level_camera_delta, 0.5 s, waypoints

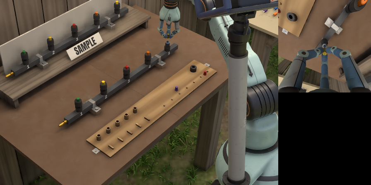R 152 1176 1773, -1 100 0, -81 -1 59, 7, tips 0 -11 146, 11 5 146, -10 5 146. Base. Camera 2109, 1 65 76, 100 -2 0

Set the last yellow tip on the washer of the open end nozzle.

R500525500500500500493t500509495i488492492m513493492 B500500500
